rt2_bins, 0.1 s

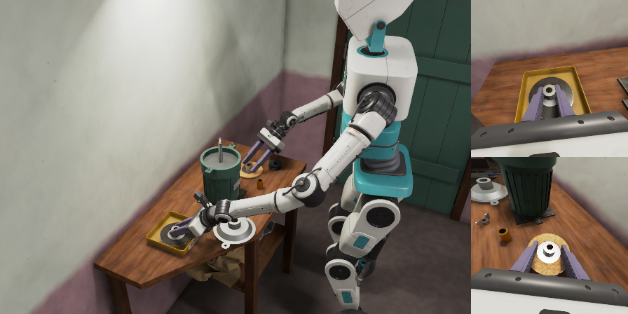R 492 -90 29, 56 50 -66, 67 -75 0, 60. L 682 351 33, 75 -18 -63, -23 -97 0, 29. Base. Camera 204 1543 1252, 17 -80 -58, -98 -20 -1

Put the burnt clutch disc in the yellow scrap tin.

0 128 128 128 128 128 128 216 128 128 128 129 129 128 117 128 128 128
